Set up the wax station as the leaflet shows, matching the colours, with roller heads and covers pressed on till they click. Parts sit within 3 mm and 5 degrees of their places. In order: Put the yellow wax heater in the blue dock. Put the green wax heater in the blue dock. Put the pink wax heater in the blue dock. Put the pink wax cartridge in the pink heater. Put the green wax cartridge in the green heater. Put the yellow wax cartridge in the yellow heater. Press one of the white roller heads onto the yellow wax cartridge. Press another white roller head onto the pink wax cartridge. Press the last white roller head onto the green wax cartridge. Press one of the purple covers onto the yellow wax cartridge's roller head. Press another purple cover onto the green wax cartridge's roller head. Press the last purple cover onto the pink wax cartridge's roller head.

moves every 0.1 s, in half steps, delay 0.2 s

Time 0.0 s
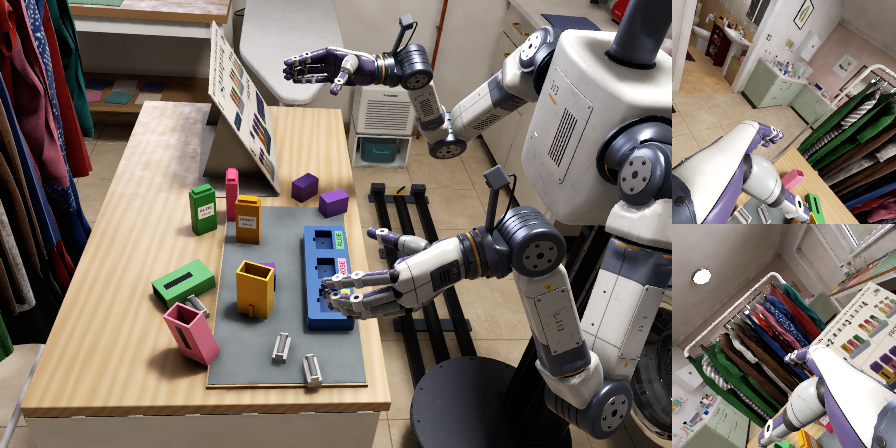C538 R496614503437513424423491563096t515488623i521606624m504606625r487607622l472604602e583673564 L515623386419533549550493587096t515512623i521394624m504394625r487393622l472396602e610676376

hold
Lm500502500
Li498500500m500519499r500511501l500502501
Li496500500m500544485r500542494l502524507
Li495500500m502554462r502563467l506554496
Lm502540457r503549448l507560468
Li498500500m502516470r502522458l505537455
Lr501503481l501510466
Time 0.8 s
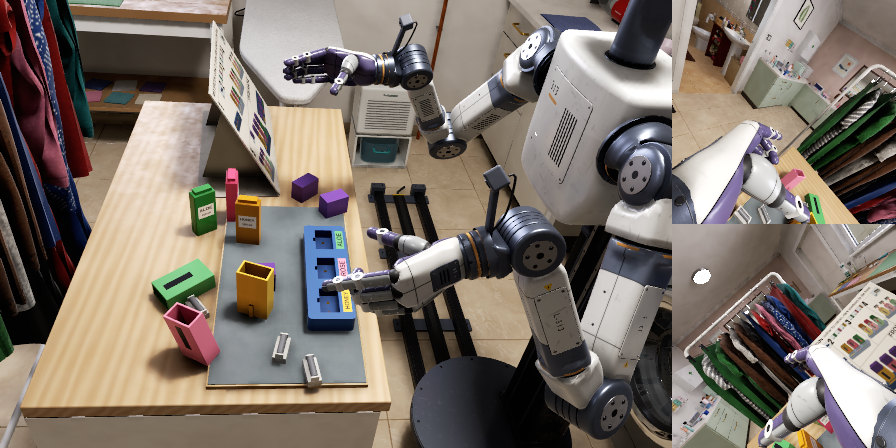C538 R496614503437513424423491563096t515488623i521606624m504606625r487607622l472604602e583673564 L515623386419533549550493587073t515512623i516396624m506453590r489457589l477452596e610676376

Lm500501494l500500486
Lt500499500i500501500m500500496r500499495l500499494
L487504515496498495500t500488501i500511501m500500497
L468510536492496488500t500485501i500513501
L447518562487494482500t500486501i500515501
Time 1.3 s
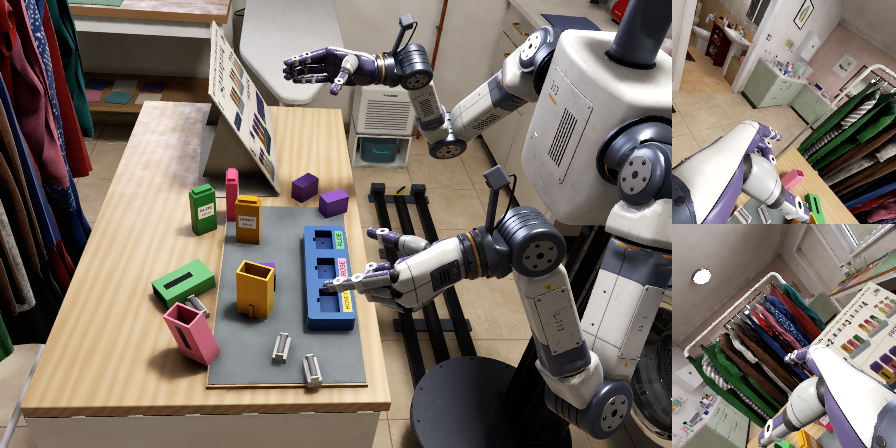C538 R496613503437513424423491563096t515488623i521606624m504606625r487607622l472604602e583673564 L514623387420535548549493587060t515505624i515402625m506456575r490460567l478461560e609676376

L435526578483492473500t500487500i500514500
L429532585479490468500t500495500i500505500
L430534583478488466500t500485499i500514499m500500498r500500498l501500498
L433538579480490465500t500495500i500504500m500500499r500500499l501500500
L436544577480490465500t500499500
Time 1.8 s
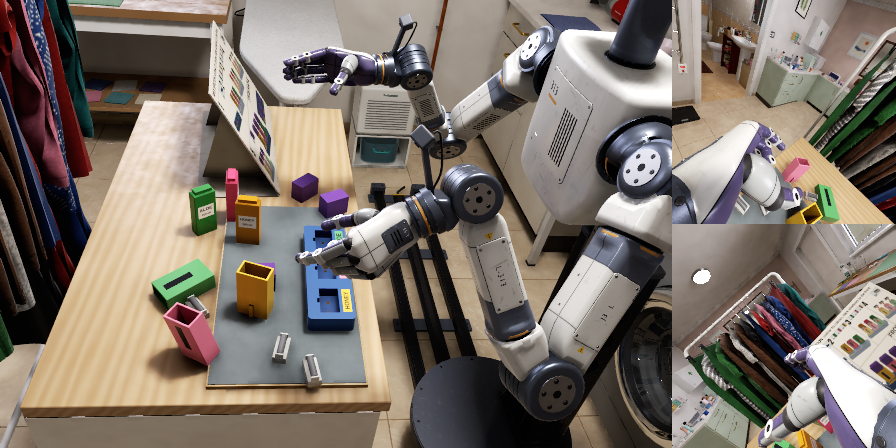C538 R496614503437513424423491563096t515488623i521606624m504606625r487607622l472604602e583673564 L499630404426557536541496591037t515489624i515418625m506456574r490460566l479461559e586670382

L439552574482490464500t500502500m500500501r500500501l500500501
L439560569482490464500e432466558
L445574563483492464500e448472555
L452586553486492465500e462480552
L467588539489492470500e481492544
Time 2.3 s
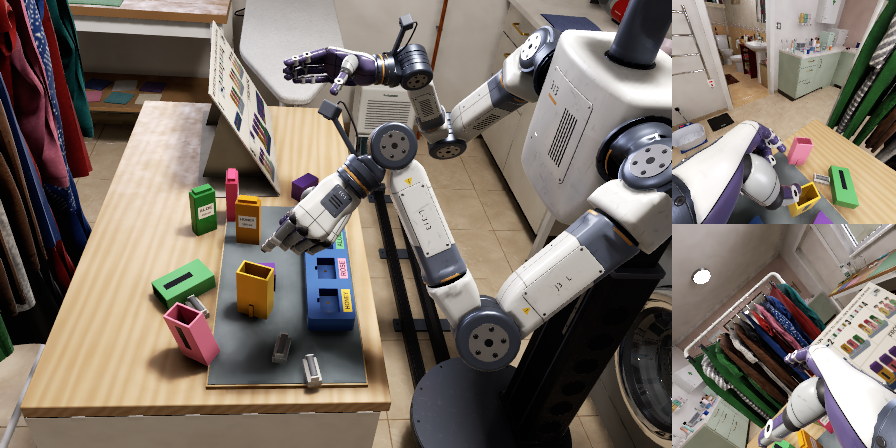C538 R496614503437513424423491563096t515488623i521606624m504606625r487607622l472604602e582673564 L484647422448583518532499595033t515486624i515421625m506456574r490460566l479461560e568662396

L481578522493494479500
L491552509497498488500
L497526503
L500508500
hold
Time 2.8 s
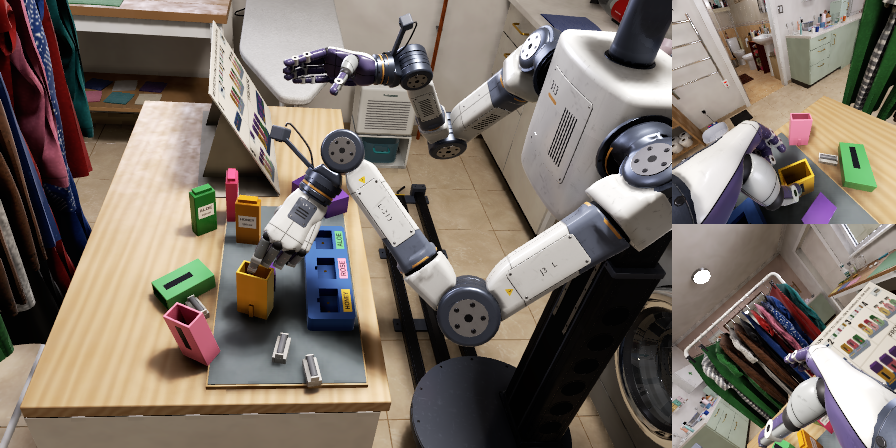C538 R496614503437513424423491563096t515488623i521606624m504606625r487607622l472604602e583673564 L480661426459590513529500596033t515486624i515421625m506456574r490460566l479461560e565661403

hold
L500504500t500498500i500501500
L494524501t500497500i500502500
L490546502t500492500i500507500m500500498r500500498l500500498
L489554505497498499500t500495500i500505500m500501500r500501500l501500500
L489544505m500501500r500500501l501500500
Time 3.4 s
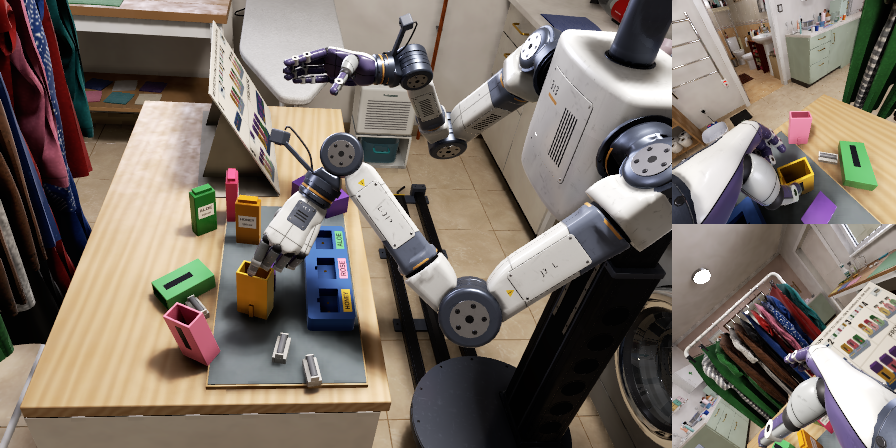C538 R496614503437513424423491563096t515488623i521606624m504606625r487607622l472604602e583673564 L480665426459590513529499596030t515484624i515422625m506456574r490460566l479461560e567663404

L493526503500500500500t500491499i500509499m500500499r500499499l500500499
Lt500498500i500504500m500499500r500499500l499500500
Lt500502500i500498500l500500501
Lt500499500i500501500
Lt500491498i500509498m500500499r500500499l501500499
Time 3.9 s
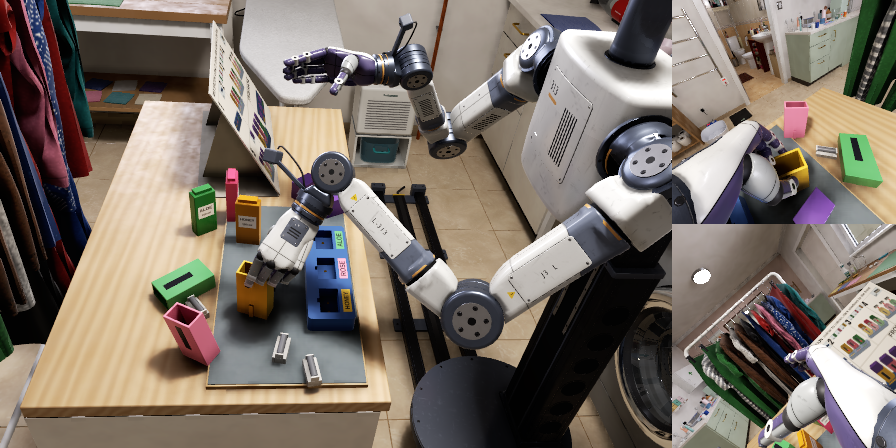C538 R496614503437513424423491563096t515488623i521606624m504606625r487607622l472604602e583673564 L478672427459591512528500596019t515477624i515430625m506456573r490459565l478461559e568664405

Lt501484496i501517496m500500497r500500497l501500497
Lt501483496i502517496m500500497
Lt502483496m500500497r500500497l501500497
Lm500500497r500500497
Li502516495m500500497l500500498
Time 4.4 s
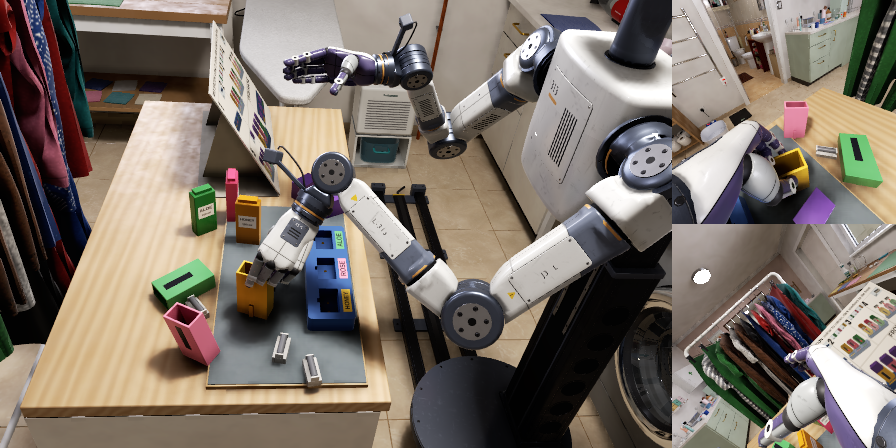C538 R496614503437513424423491563096t515488623i521606624m504606625r487607622l472604602e583673564 L478672427459591512528500596016t515475624i515432625m506456570r490459563l479461556e568664405

Li502517495m500500497r500500497l500500498
hold
Lt501483496m500500497r500499497l500499498
L500490500500502500500
L502472499500506500500
L508458498500516500500m500499498r499499498l500499499e494490477
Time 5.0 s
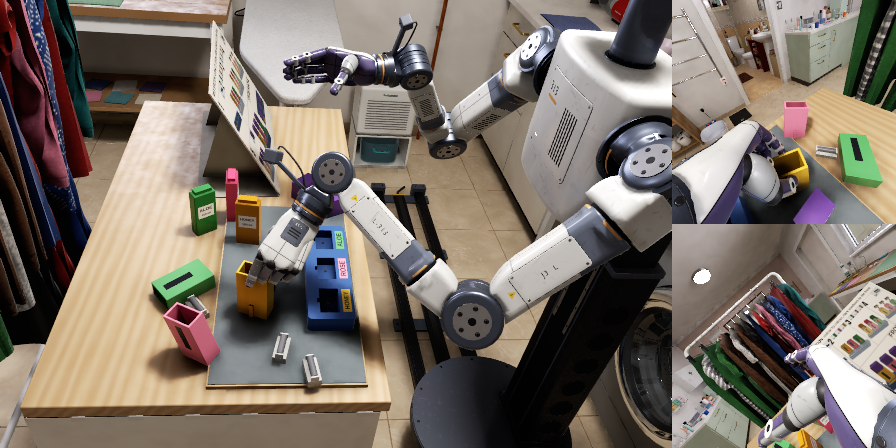C538 R496614503437513424423491563096t515488623i521606624m504606625r487607622l472604602e583673564 L478672427459591512529500596016t515475624i515432625m506456565r491459558l479460553e568664404

L519454498500528500500
L527458496500534500500
L534464498500538500500r500499499l500499499
L539472500500540500500
L541480499500540500500
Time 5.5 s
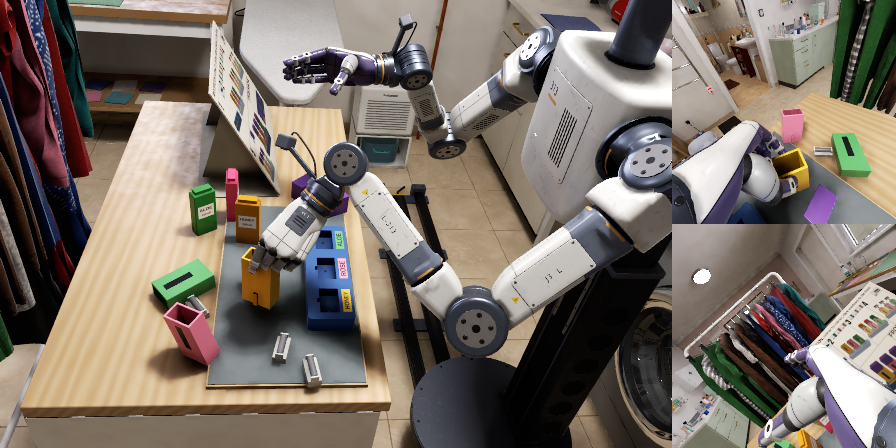C538 R496614503437513424423491563096t515488623i521606624m504606625r487607622l472604602e582673564 L483662427463591521549500587017t515475624i515432625m506455563r490458556l478459551e569663397

L541482499500540500500
L543486498500540500500
L543488498500540500500e534502449
L544494500502540499500
L544494500502540499500
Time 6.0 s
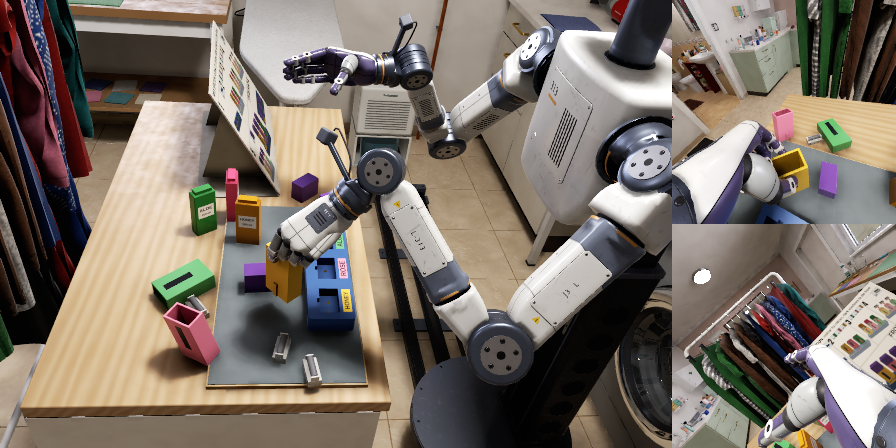C538 R496614503437513424423491563096t515488623i521606624m504606625r487607622l472604602e582673564 L493658427471591531574501568017t515475624i515432625m506455563r490457556l478458551e577665385

L544498500500540500500
L541500499500540500500
L539504500500540500500
L537508499502538499500
L532512498502538499500
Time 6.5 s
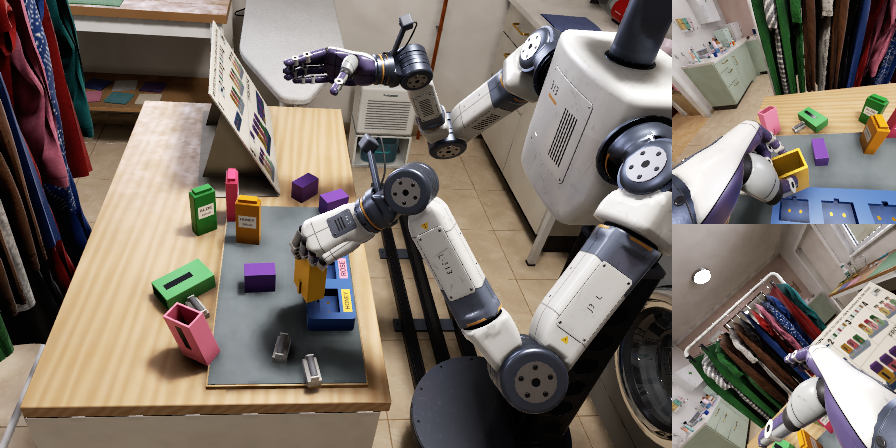C538 R496614503437513424423491563096t515488623i521606624m504606625r487607622l472604602e583673564 L505658428485591539593500536017t515475624i515432625m506455563r490457556l478458551e586665375

L526516499500534500500
L518520501500528500500
L509516500500520500500
hold
L500502500
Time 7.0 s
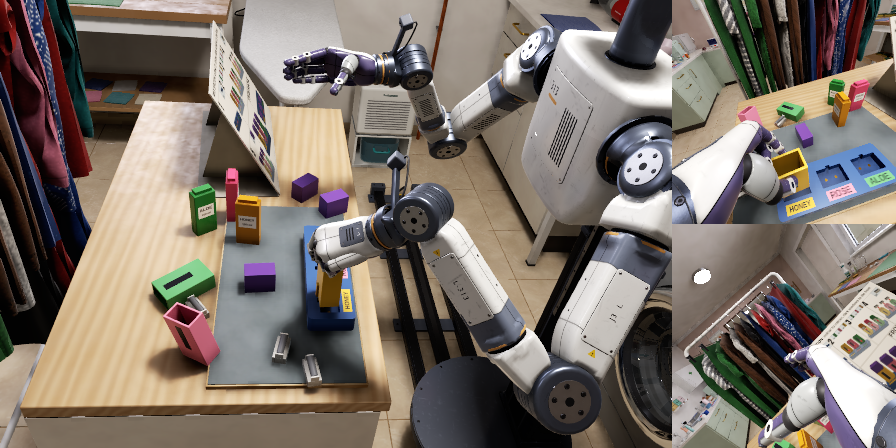C538 R496614503437513424423491563096t515488623i521606624m504606625r487607622l472604602e583673564 L511661428496591542600500510017t515475624i515432625m506455563r490457556l478458551e593665369

hold
hold
hold
L502502499
L503506501502502499500
L501508502
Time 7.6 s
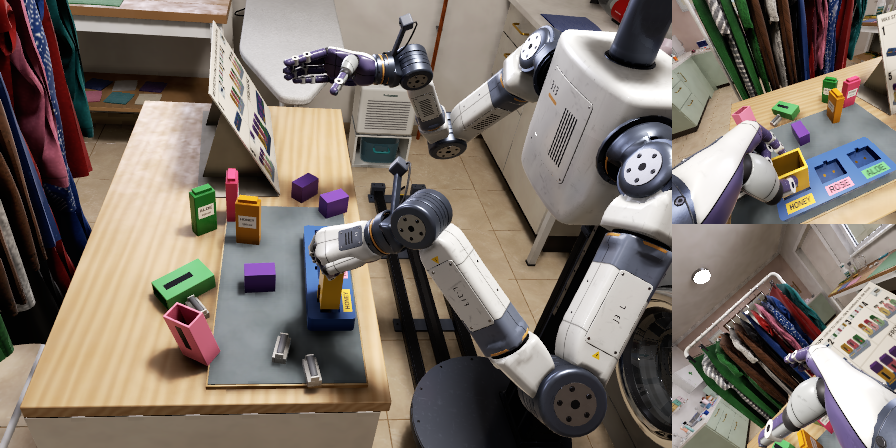C538 R496614503437513424423491563096t515488623i521606624m504606625r487607622l472604602e583673564 L511662428496591542600500509017t515475624i515432625m506455563r490457556l478458551e594665369

L501510502
L501512502
L500512500
L500512500
L500512500
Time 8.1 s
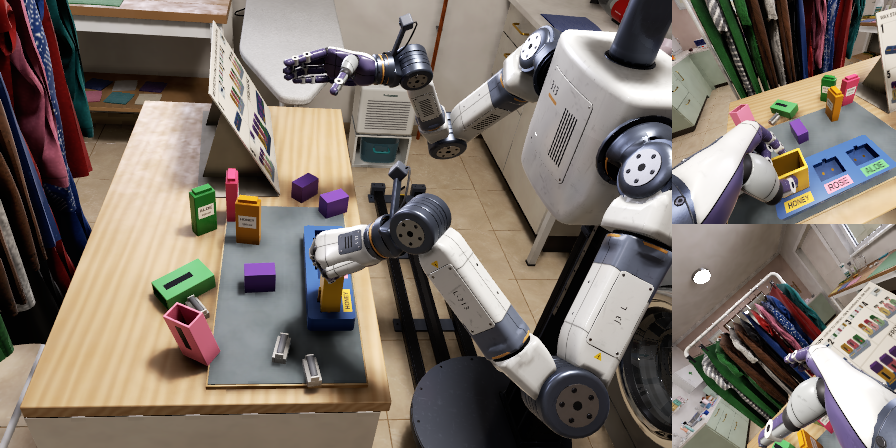C538 R496614503437513424423491563096t515488623i521606624m504606625r487607622l472604602e583673564 L511664428497590543600500508017t515475624i515432625m506455563r490457556l478458551e595666369

L500512500
L500512500
L500512500
L500512500
L500510500
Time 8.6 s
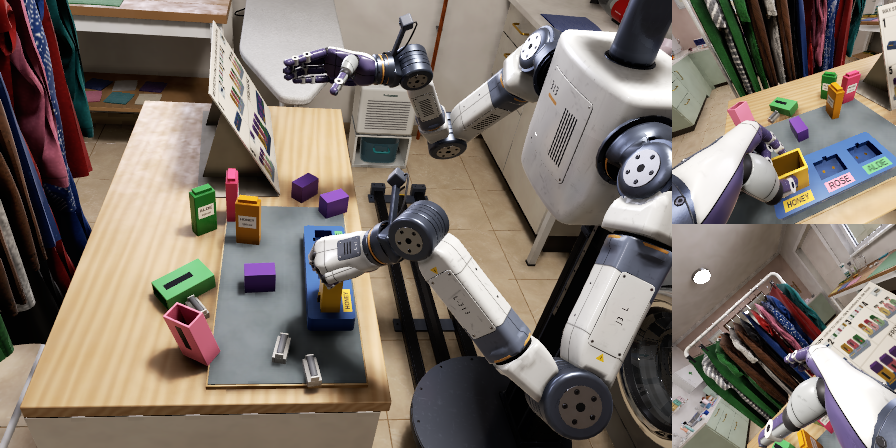C538 R496614503437513424423491563096t515488623i521606624m504606625r487607622l472604602e583673564 L511667428497590543600500508017t515475624i515432625m506455563r490457556l478458551e597667369

L500506500
hold
L500504500
hold
Lt501484496i502515496
Lt500492498i501507498
L500500500t500501500i500499500
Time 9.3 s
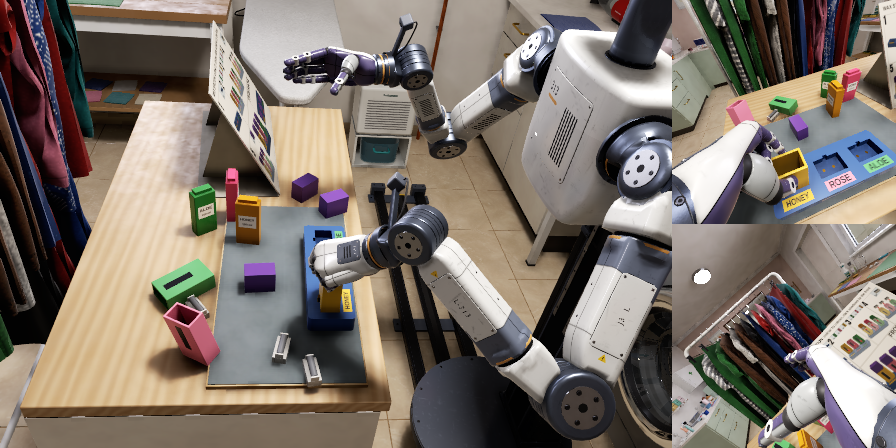C538 R496614503437513424423491563096t515488623i521606624m504606625r487607622l472604602e583673564 L511669428497590543600500508019t515477624i515430625m506455563r490457556l478458551e598667369

Lt500503500i500498500
Lt500504500i500496500
L500500500t500503500
Lm500500501r500500501l500500501
Lt500502500i500498500m500501505r500500503l500502504
Lm500500506r500501504l500501503
Lm500500506r500502506l501502505
L499496498m500500506r500501504l501500503
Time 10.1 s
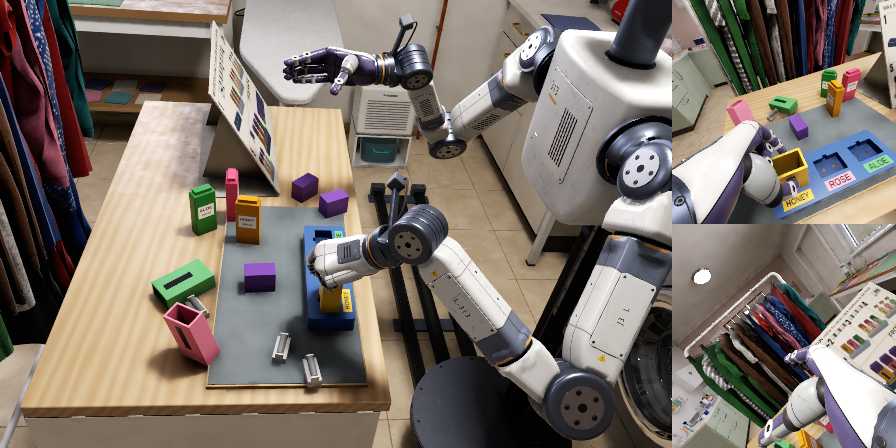C538 R496614503437513424423491563096t515488623i521606624m504606625r487607622l472604602e583673564 L511669428497590543600500508025t515481624i515426625m506456567r490458559l478460554e598667369

L500486496m500501505r500499504l500500503
L501472493r500500502l500500502
L501460488r500500502
L499452489499502503500t500508501i500492501m500500501l501500501
L492456493499506512500t500518501i500482501r500501501l501500501
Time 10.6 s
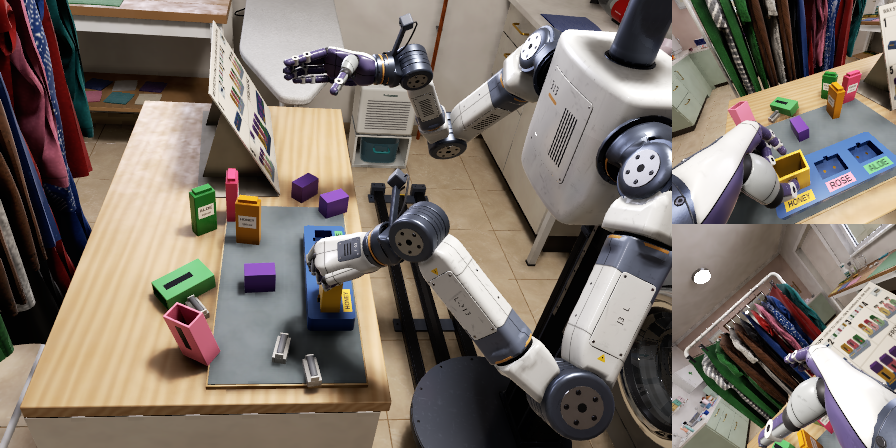C538 R496614503437513424423491563096t515488623i521606624m504606625r487607622l472604602e583673564 L511664427497590543600500508025t515481624i515425625m506457574r490459564l478460558e596666368

L482462499497510521500r500501501
L467472504494512529500r500501501l500501501
L451480507491514533500
L441488510489516534500
L434492510485516533500
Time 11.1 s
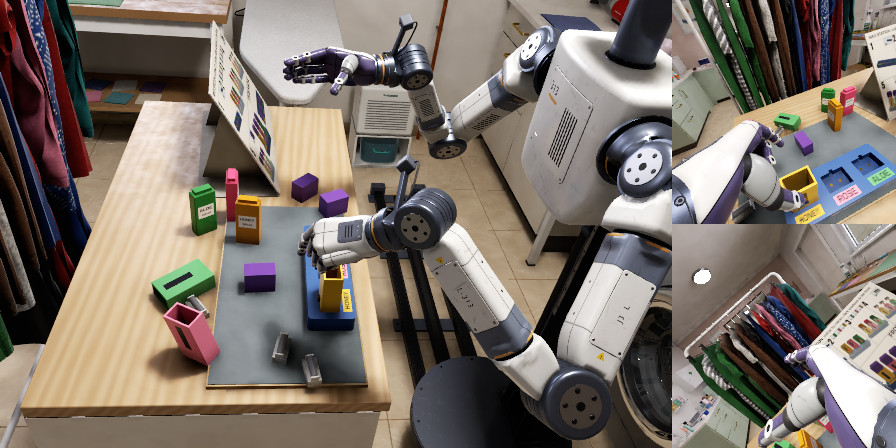C538 R496614503437513424423491563096t515488623i521606624m504606625r487607622l472604602e583673564 L506656426486590540599515501051t514498625i515408626m506457574r490460566l479461559e593664367

L432496511481516531500
L431502512478514528500
L429504513475514527500
L427508514474514525500
L425510514471514522500
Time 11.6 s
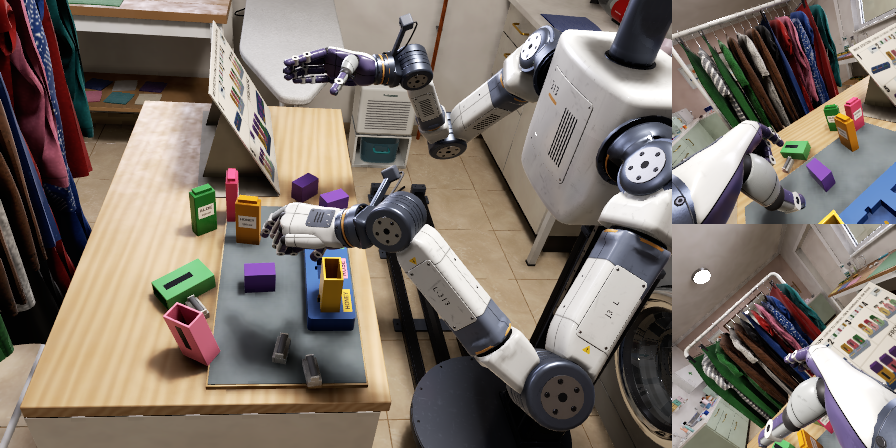C538 R496614503437513424423491563096t515488623i521606624m504606625r487607622l472604602e583673564 L489654428467590529591538483052t514499625i515408626m506457574r490460566l479461560e586662371

L425514514469514519500
L425516514467514515500
L425520514466514511500
L425522514464514508500
L425524514462514504500
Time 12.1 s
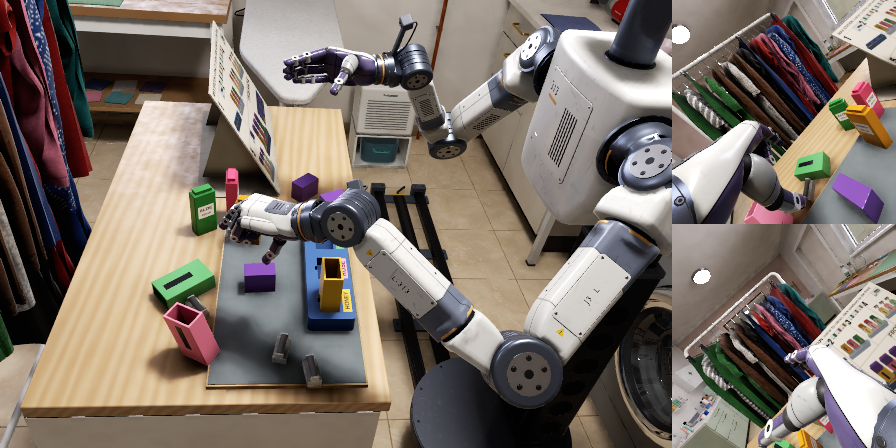C538 R496614503437513424423491563096t515488623i521606624m504606625r487607622l472604602e583673564 L468658431455589509579544458052t514499625i515408626m506457574r490460566l479461560e574656376

L427528514463514501500
L429532513463514497500
L433538513464514492500
L435544512465514490500
L440552512466512487500
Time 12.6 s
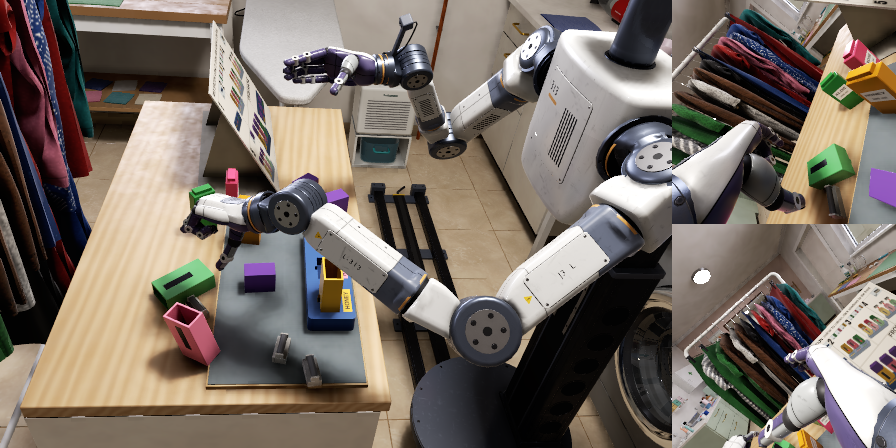C538 R496614503437513424423491563096t515488623i521606624m504606625r487607622l472604602e583673564 L450665434456589486573527437052t514499625i515408626m506457574r490460566l479461560e559646387

L450558510469512486500
L467558509475510485500
L480552505482508489500
L491532504490504493500
L498514501
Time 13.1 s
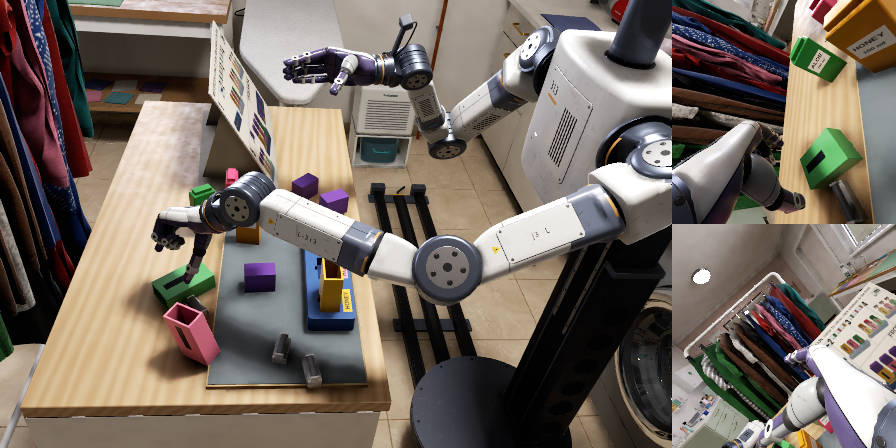C538 R496614503437513424423491563096t515488623i521606624m504606625r487607622l472604602e583673564 L440679435464588469568502427052t514499625i515408626m506457574r490460566l479461560e549636403

hold
hold
L500502500
hold
hold
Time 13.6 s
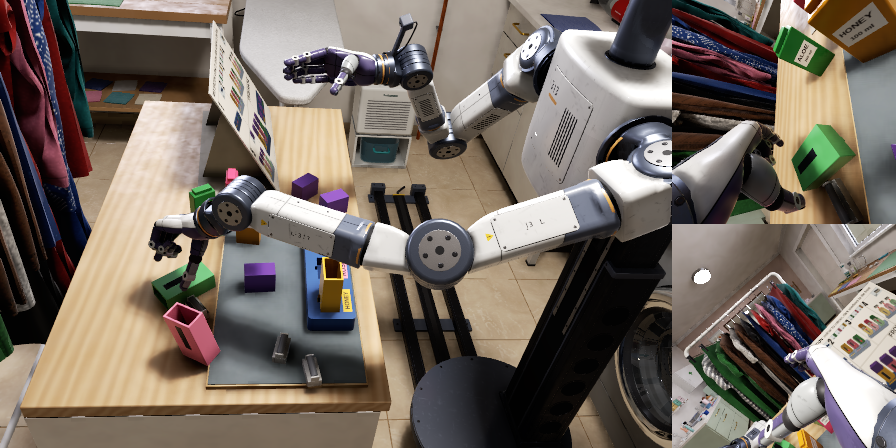C538 R496614503437513424423491563096t515488623i521606624m504606625r487607622l472604602e583673564 L439680435464588468568501426052t514499625i515408626m506457574r490460566l479461560e548635405

hold
L495526494497500499500t500497500i500503500
L488550488
L487560486
L487550491t500497500i500502500
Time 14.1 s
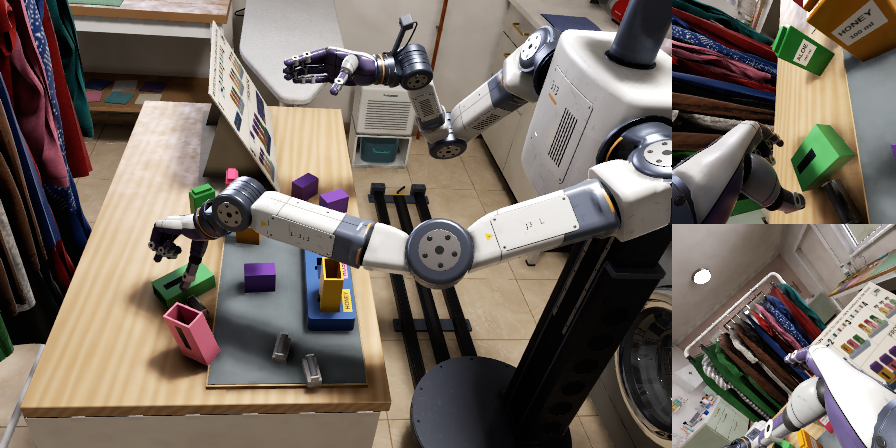C538 R496614503437513424423491563096t515488623i521606624m504606625r487607622l472604602e583673564 L438685434465588467568499426049t515497625i515410626m506457574r490460566l479461560e548635408

L493530494i500503500
L497510497t500497500
Li500502500
Lt501500500i500500499
Lt500497500i500503500m500500498r500499498l500499498
